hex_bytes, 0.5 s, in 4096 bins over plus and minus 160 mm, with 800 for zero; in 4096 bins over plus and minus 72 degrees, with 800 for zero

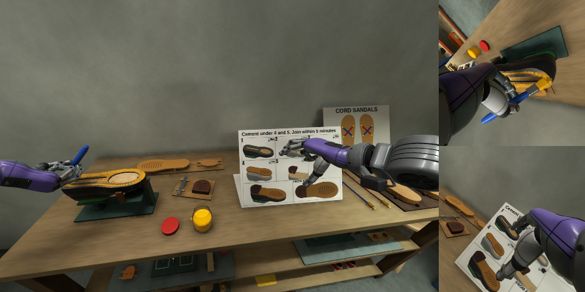R 221 275 333, -26 90 35, -36 -42 83, 90, tips 15 -6 124, 24 100 126, 6 99 125, -10 40 66. L -456 291 353, 4 23 97, -70 -69 19, 10, tips 15 -33 124, 23 -58 125, 6 -58 125, -10 -44 55. Base. Camera 506, 0 52 85, 100 0 0

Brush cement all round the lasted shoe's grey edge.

8008008008008008001008008008008008008008008008008008008006FE689793800800800FFF800800800800800800800800800800800800800800800
